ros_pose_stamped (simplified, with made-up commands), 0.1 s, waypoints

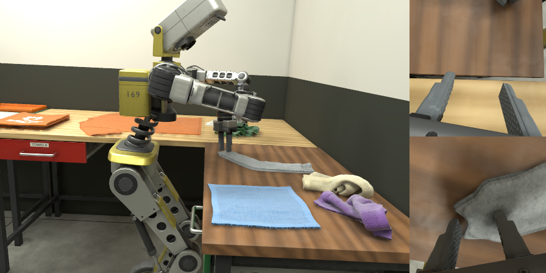R 286 88 824, 6 -11 -99, 50 -86 12, 42. L 368 291 919, -10 -46 -88, -98 22 0, 55. Base. Camera 135 -1266 1184, 5 97 -22, 100 -4 5
right_pose: {position: {x: 0.2865, y: 0.0879, z: 0.8242}, orientation: {x: 0.964, y: 0.258, z: 0.017, w: 0.059}}
right_gripper: {position: 0.0417}
left_pose: {position: {x: 0.3682, y: 0.2912, z: 0.9192}, orientation: {x: 0.605, y: -0.759, z: 0.152, w: 0.188}}
left_gripper: {position: 0.0552}
base: {forward: 0.0000, left: 0.0000, turn_left: 0.000}

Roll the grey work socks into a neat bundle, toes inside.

right_pose: {position: {x: 0.2864, y: 0.0879, z: 0.8173}, orientation: {x: 0.964, y: 0.259, z: 0.020, w: 0.056}}
left_pose: {position: {x: 0.3681, y: 0.2913, z: 0.9192}, orientation: {x: 0.609, y: -0.756, z: 0.151, w: 0.185}}
base: {forward: 0.0004, left: 0.0000, turn_left: 0.000}
